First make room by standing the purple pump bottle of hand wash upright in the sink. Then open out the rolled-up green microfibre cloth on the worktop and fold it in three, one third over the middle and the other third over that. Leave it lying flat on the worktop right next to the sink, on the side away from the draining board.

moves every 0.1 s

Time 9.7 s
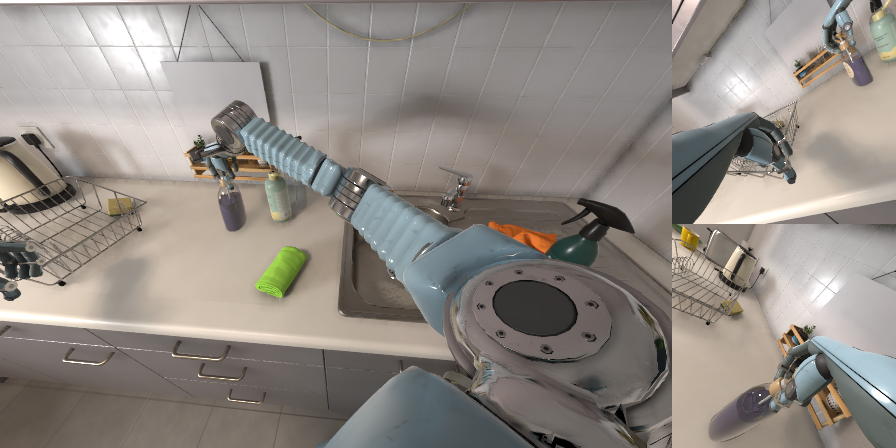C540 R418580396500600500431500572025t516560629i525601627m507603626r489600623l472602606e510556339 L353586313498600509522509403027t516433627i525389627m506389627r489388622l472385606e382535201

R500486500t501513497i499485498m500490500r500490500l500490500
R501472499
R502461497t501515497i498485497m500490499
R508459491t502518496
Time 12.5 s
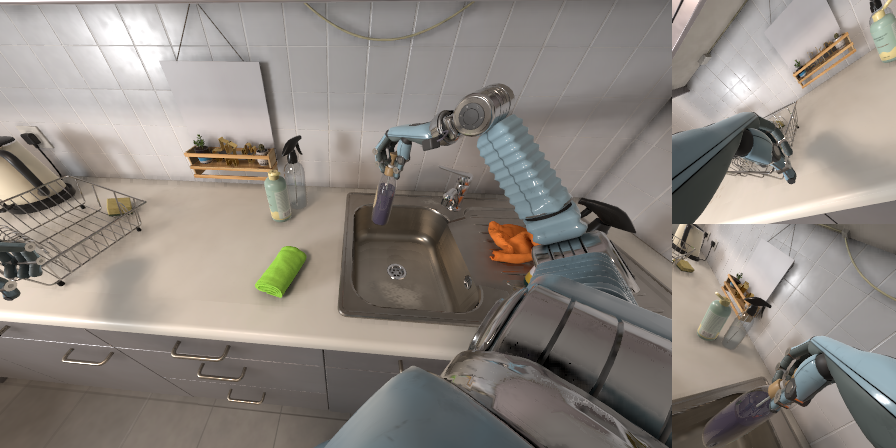C540 R535568389496600506448493585020t516560629i526598629m506597626r489590622l472593606e594569306 L353586313498600509522509403027t516433627i525389627m506389627r489388622l472385606e382535201

R508540502
R503541500500501500500
R501541499500501500500
R500542499t504518496i496484493m500497501
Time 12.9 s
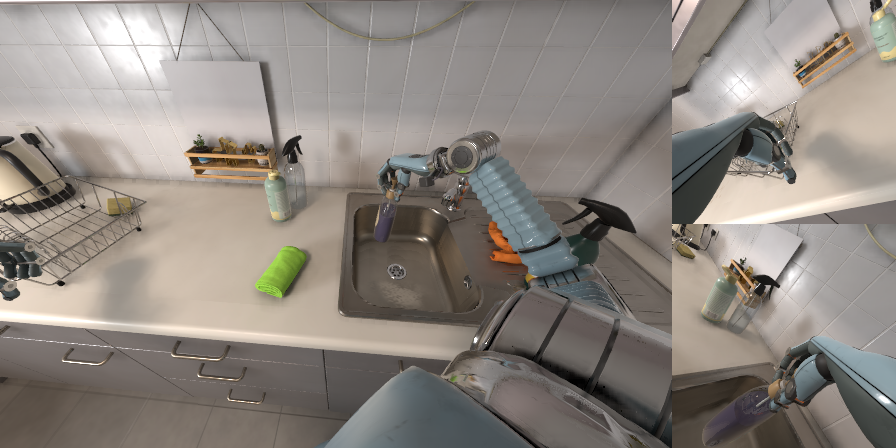C540 R538585389497600506449493586020t516560629i526598629m506597626r489590622l472593606e593579298 L353586312498600509522509403027t516433627i525389627m506389627r489388622l472385606e382535200

R499541500
R499540500
R500539499
R500533499
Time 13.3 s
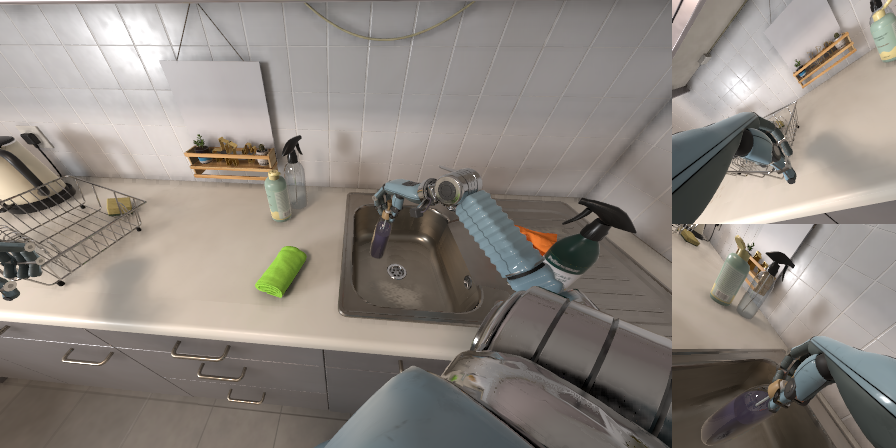C540 R538606389497600506449493586020t517560630i525598629m506597627r489590622l472593606e590587292 L353586313498600509522509403027t516433627i525389627m506389627r489388622l472385606e382535200

R500524500
R500513499
hold
hold
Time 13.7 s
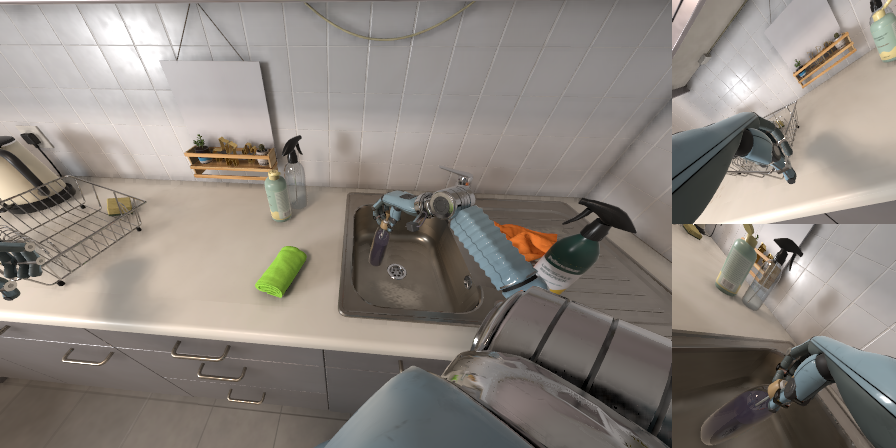C540 R538613389497600506449493586020t517560630i525598629m506597627r489590622l472593606e589590290 L353586313498600509522509403027t516433627i525389627m506389627r489388622l472385606e382535201

hold
R500498500
hold
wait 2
Rt501518495m500499501
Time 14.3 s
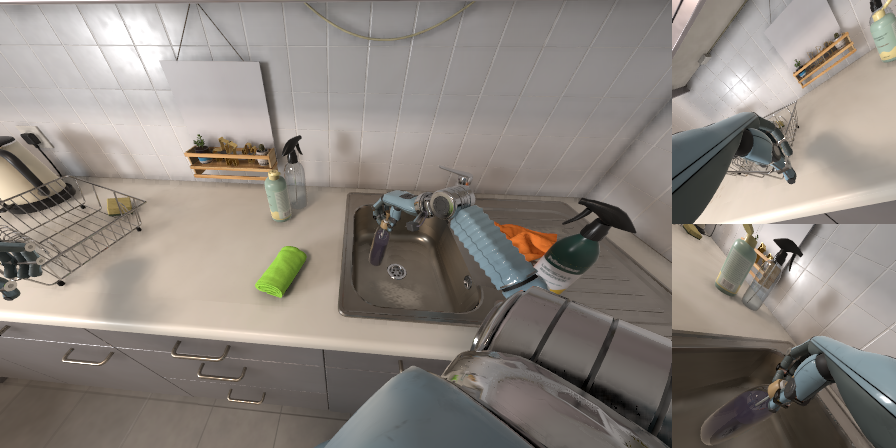C540 R538613389497600506449493586020t517560630i525598629m506597627r489590622l472593606e589590290 L353586313498600509522509403027t516433627i525389627m506389627r489388622l472385606e382535201

hold
hold
hold
R500501499
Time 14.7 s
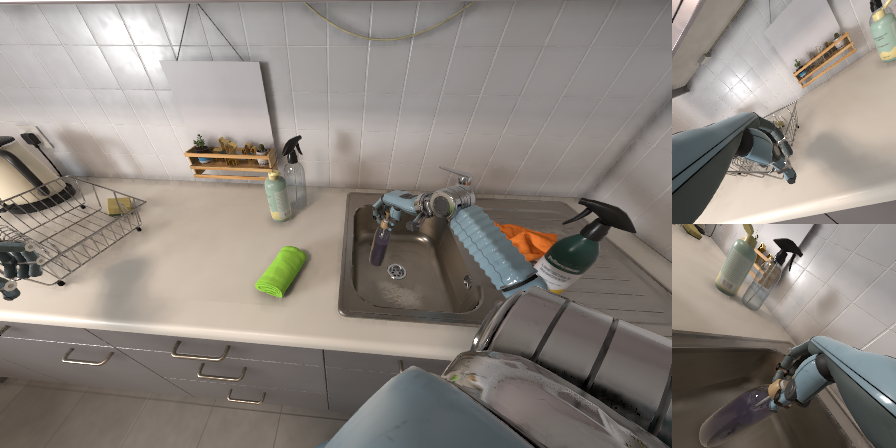C540 R538613389497600506449493586020t516561629i525598629m506597627r489590622l472593606e589590290 L353586313498600509522509403027t516433627i525389627m506389627r489388622l472385606e382535201

R500503499
R500504499
R499503500
R500503500
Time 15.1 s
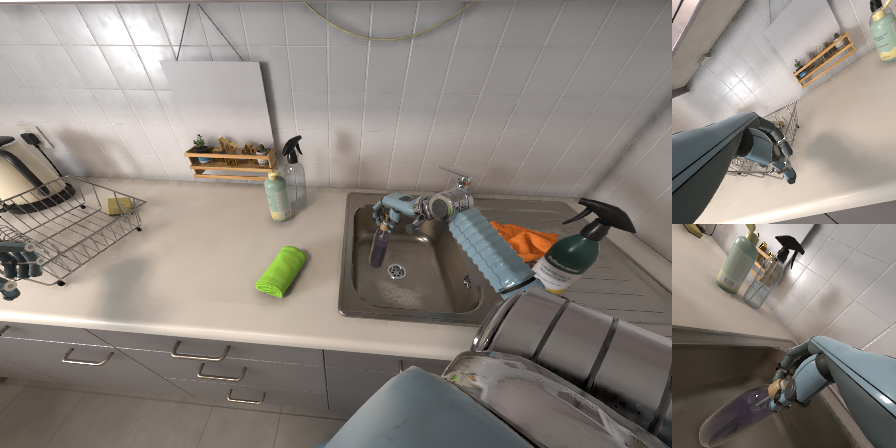C540 R538615390497600506449493586020t516561629i525598629m506597627r489590622l472593606e589591289 L353586313498600509522509403027t516433627i525389627m506389627r489388622l472385606e382535201

R500503499
R500504499499500500500
R500507499
R500499500500500500500
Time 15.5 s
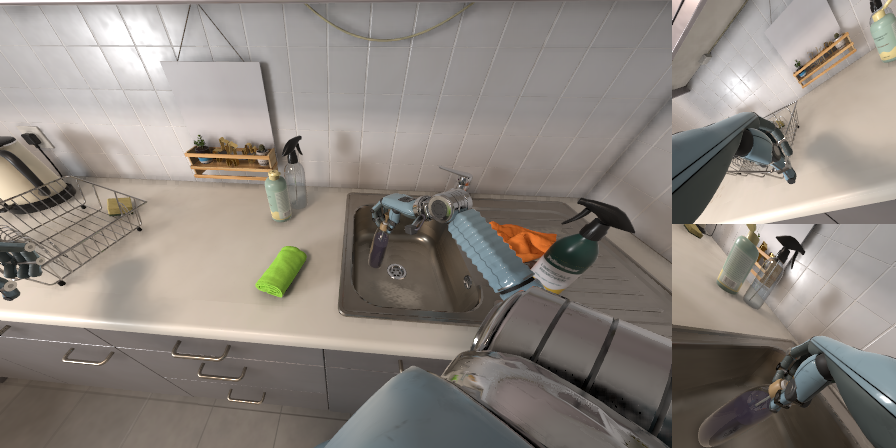C540 R537615390497600506449493586020t516560629i525598629m506597627r489590622l472593606e589591290 L353586313498600509522509403027t516433627i525389627m506389627r489388622l472385606e382535201

hold
hold
hold
hold
hold
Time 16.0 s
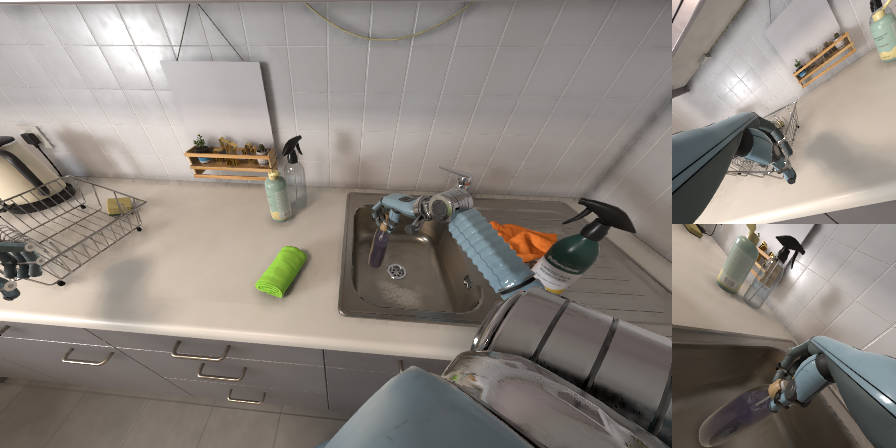C540 R537615389497600506449493586020t516561629i525598629m506597627r489590622l472593606e589591289 L353586313498600509522509403027t516433627i525389627m506389627r489388622l472385606e382535201

R501501499499500500500
R501503499t502511499i497487495
Rt501505500i499495499m500500501
R500503500t500499500i500501500m500501500r500501500l500501500
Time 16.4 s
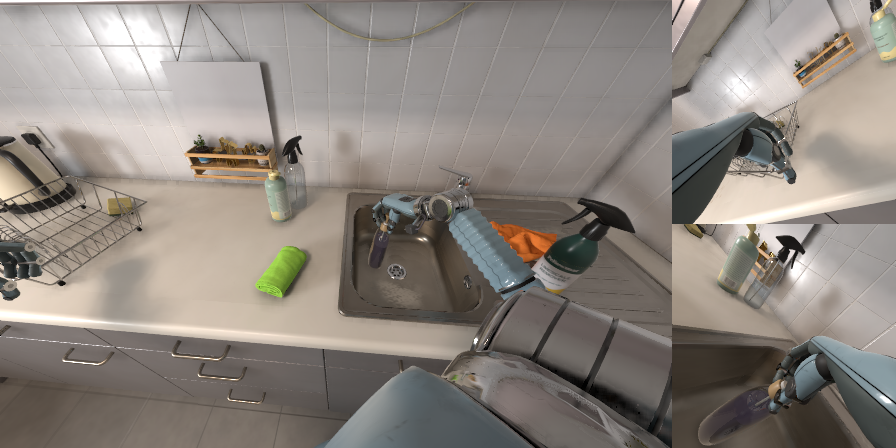C540 R538615389497600506449493586021t516559630i525598629m506597627r489590622l472593606e589591290 L353586313498600509522509403027t516433627i525389627m506389627r489388622l472385606e382535201

Rt500498499i500504500m500504500r500504500l500504500
Rt500497500i500505500m500505500r500506500l500506500
Rt501496497i501520498m500518500r500522500l498523501
Rt501485497i501532497m500527501r500531501l499529503
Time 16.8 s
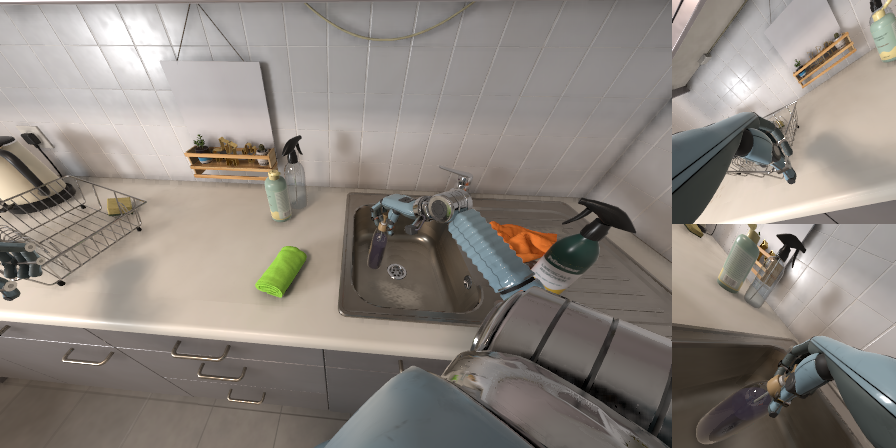C540 R538616389497600505449494586034t516555629i526607629m506605627r489599623l472601607e589591289 L353586313498600509522509403027t516433627i525389627m506389627r489388622l472385606e382535201

Rt500482496i499529497m500529500r500533499l501527502
Rt500492499i498514499m500518500r500522499l501517498
Rt499498500i499502500m500507499l501512497
hold
